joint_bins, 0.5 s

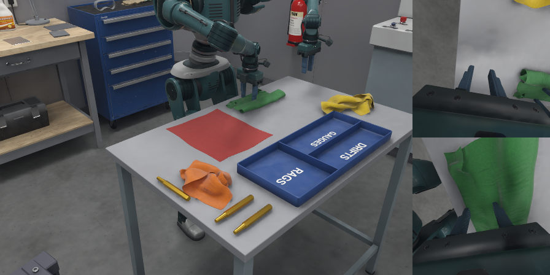R joints 81 6 -118 115 -111 68 25, 250 18 14, -1 1 -100, 100 0 -1, 51. L joints 86 73 -106 126 -103 74 55, 343 297 92, 1 0 -100, 0 -100 0, 33. Torso joints 470. Base. Camera 1262 -1114 665, -66 57 -49, 66 75 -2

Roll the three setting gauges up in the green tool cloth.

128 128 128 131 126 129 132 123 128 128 128 128 128 128 128 77 128 128 128 128
